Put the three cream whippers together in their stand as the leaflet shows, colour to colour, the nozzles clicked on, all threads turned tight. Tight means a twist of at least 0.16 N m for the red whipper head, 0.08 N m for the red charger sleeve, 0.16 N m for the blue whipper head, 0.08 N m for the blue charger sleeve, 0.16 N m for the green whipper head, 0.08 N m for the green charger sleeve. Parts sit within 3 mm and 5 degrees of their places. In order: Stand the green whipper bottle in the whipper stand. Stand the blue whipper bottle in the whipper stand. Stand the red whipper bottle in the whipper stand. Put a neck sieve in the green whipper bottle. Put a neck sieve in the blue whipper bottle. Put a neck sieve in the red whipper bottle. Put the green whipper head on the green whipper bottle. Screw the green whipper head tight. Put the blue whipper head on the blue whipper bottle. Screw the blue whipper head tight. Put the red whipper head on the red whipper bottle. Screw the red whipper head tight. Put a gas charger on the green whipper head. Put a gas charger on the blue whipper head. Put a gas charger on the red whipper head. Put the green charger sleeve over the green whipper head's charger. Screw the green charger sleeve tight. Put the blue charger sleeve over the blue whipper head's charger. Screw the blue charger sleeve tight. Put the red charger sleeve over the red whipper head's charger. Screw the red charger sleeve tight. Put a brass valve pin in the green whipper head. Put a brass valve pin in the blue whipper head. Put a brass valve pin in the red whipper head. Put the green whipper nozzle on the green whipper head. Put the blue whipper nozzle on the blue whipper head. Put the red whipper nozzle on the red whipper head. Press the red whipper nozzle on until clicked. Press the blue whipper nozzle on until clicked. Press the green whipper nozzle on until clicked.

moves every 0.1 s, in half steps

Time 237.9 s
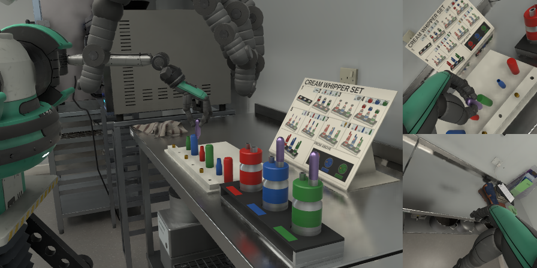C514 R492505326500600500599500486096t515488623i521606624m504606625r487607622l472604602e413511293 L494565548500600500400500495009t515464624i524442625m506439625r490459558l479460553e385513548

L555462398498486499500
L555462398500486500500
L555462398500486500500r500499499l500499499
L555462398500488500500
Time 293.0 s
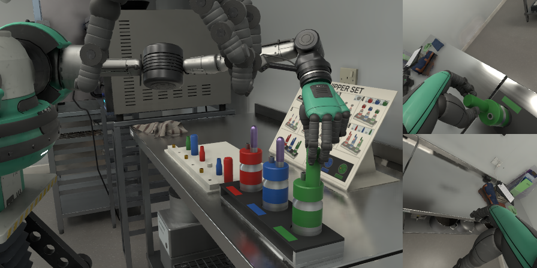C514 R491505326500600500599500486096t515488623i521606624m504606625r487607622l472604602e412511293 L550556427501600500501500600017t517469624i525437625m507437625r490457556l478458551e476516480

L500516500503526502500
L497516501503520502500e493470414
hold
L497516501501504503500
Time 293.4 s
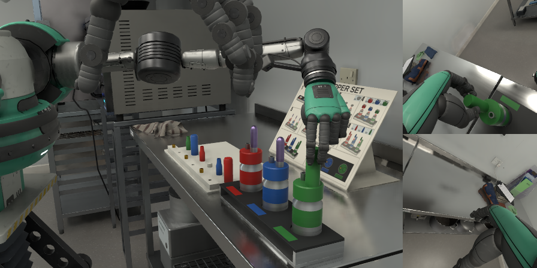C514 R492505326500600500599500486096t515488623i521606624m504606625r487607622l472604602e412511293 L550556427501600501511499599017t519470624i525437625m507437624r490457556l478458551e476510467

hold
Lt496463482m499517492
hold
Lt497470487i496516494m499514494
L497510501t498488496i499506498m500505498
L496506503t500501500i501500500m500499500
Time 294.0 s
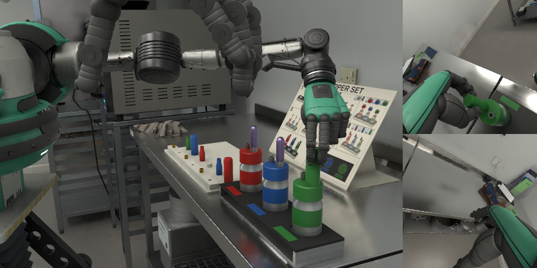C514 R491505326500600500599500486096t515488623i521606624m504606625r487607622l472604602e412511293 L550556427501600500511500599018t518470624i524436625m506437624r490457556l478458551e476510466

L499504502t500501500i501499500
Lt500501500i500498500m500498500e502508513
L500496500502490501500t500501500i500498500m500497500
L497490501502478501500t499505500i500495500m500494500r500501501l500500501
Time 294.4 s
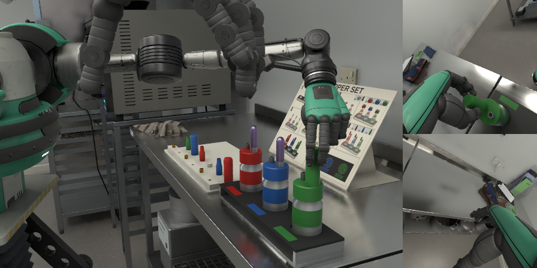C514 R492506325500600500599500486096t515488623i521606624m504606625r487607622l472604602e412512293 L550557427500600502510499599023t519472624i525434625m506435624r490457556l478458551e476512470

L497488501502468501500t498506500i499495500m500493501r500503503l501502503
L496496503500466500500t497504500i499497500m500496501r500502506l500501503
L496500500500476500500i499499500m500499501r500500505l501502505
Lt498500500r500500503l500501503
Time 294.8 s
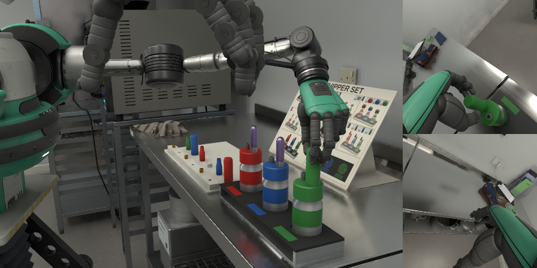C514 R492505326500600500599500486096t515488623i521606624m504606625r487607622l472604602e412511293 L549555427499600502489498599033t516477624i524430625m506429625r490459561l478460555e476516486

Lt499499500r500500502l500500503
Lr500500502l500500502
Lr500500502
Lt500501500i499498500m500499500r500500502l500500501
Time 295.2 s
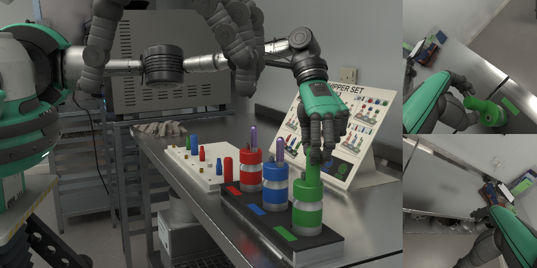C514 R492506326500600500599500486096t515488623i521606624m504606625r487607622l472604602e412511293 L549556427499600502489498599032t515477624i524430625m506430625r490459564l478460558e476517486

Lr500500502l500500501
L500498500i500499500
Lm500499500r500501501
hold
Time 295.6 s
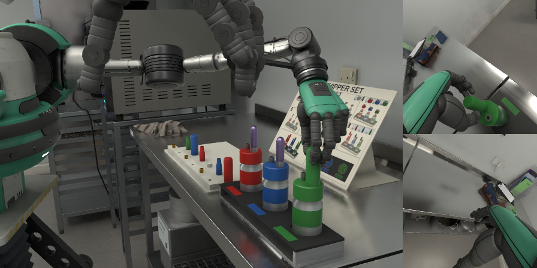C514 R492505326500600500599500486096t515488623i521606624m504606625r487607622l472604602e412511293 L549555427499600502489498599034t515478624i524428625m506428625r490460566l478460559e476516486

Ll501501501
L500488500
L500462500
L499432502
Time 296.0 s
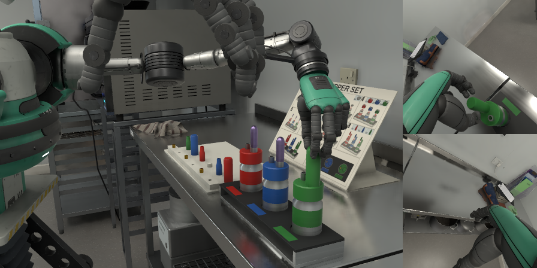C514 R492505326500600500599500486096t515488623i521606624m504606625r487607622l472604602e412511293 L550551427499600502489498599034t515478624i524428625m506428625r490460566l479461560e476515485

L496406507
L492406523500494500500e495454518
L482434549500482500500e487478568
L472474578500470500500e475504614
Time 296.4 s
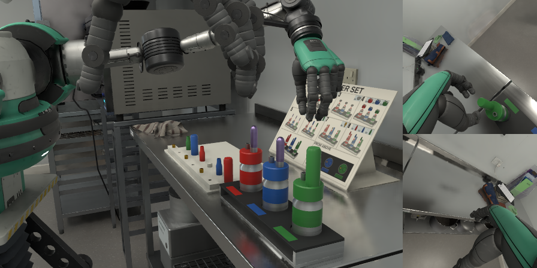C514 R492506325500600500599500486096t515488623i521606624m504606625r487607622l472604602e412511293 L547535433499600502481498598034t515478624i524428625m506428625r490460566l479461560e475507490

L464504597497462501500
L461518607497460501500
L458522607500460500500
L460520604500462500500
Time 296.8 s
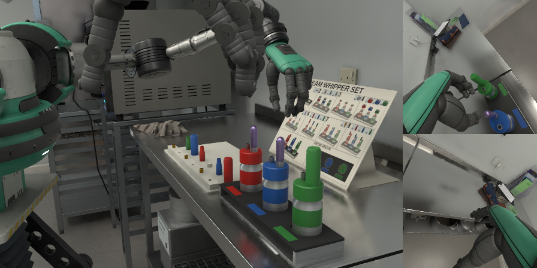C514 R492505326500600500599500486096t515488623i521606624m504606625r487607622l472604602e412511293 L539539454499600501455499589034t515478624i524428625m506428625r490460566l479461560e465513516

L459520603500462500500e428512593
L460522604499460502500e420502586
L459522606502460501500e420502574
L461522607502460501500e418504564
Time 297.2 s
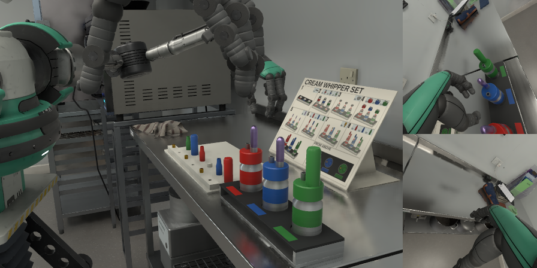C514 R492506326500600500599500486096t515488623i521606624m504606625r487607622l472604602e412511293 L531543475499600500432499574034t515478624i524428625m506428625r490460566l479461560e449515534

L459520606500462500500e416504556
L459522606500462500500e415500549
L460520604500460500500e412496543
L460522604500460500500
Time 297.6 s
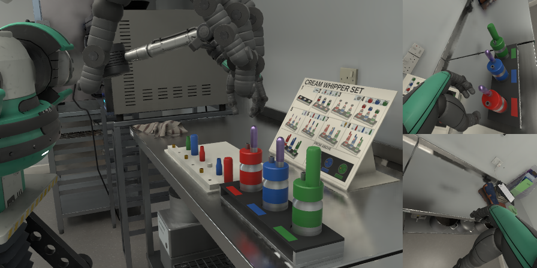C514 R492506326500600500599500486096t515488623i521606624m504606625r487607622l472604602e412511293 L523547496500600500415500552034t515478624i524428625m506428625r490460566l479461560e431515544

L461520607500460500500
L461522607502462501500
L461520607502462501500
L460522604500460500500
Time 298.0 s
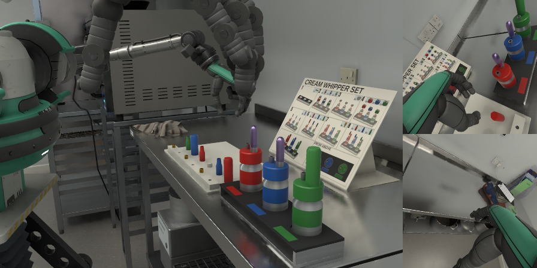C514 R492505326500600500599500486096t515488623i521606624m504606625r487607622l472604602e412511293 L516552518500600500404500527034t515478624i524428625m506428625r490460566l479461560e415513549

L462522605500460500500
L460522604500460500500
L461520607500460500500
L459520606500460500500
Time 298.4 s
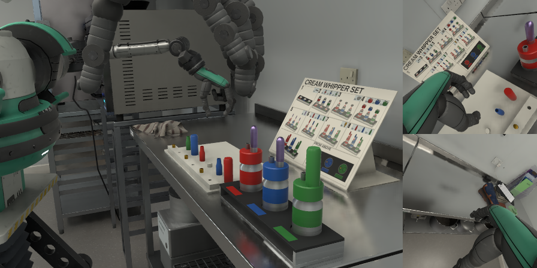C514 R492505326500600500599500486096t515488623i521606624m504606625r487607622l472604602e412511293 L508556539500600499400500499034t515478624i524428625m506428625r490460566l479461560e401510550

L459522606502462501500
L460522604502462501500e461496496
L461522607500460500500
L462520605500460500500
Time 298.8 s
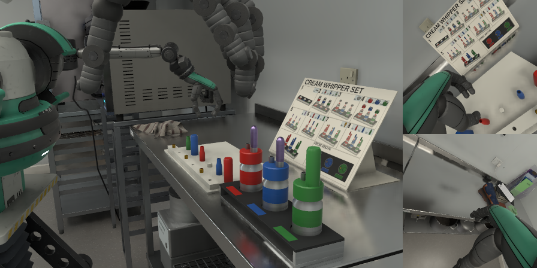C514 R492506326500600500599500486096t515488623i521606624m504606625r487607622l472604602e412511293 L500560560500600499404500472034t515478624i524428625m506428625r490460566l479461560e392509549

L461522607502460501500
L460524604502460501500
L462526600501460498500
L467536587501466498500
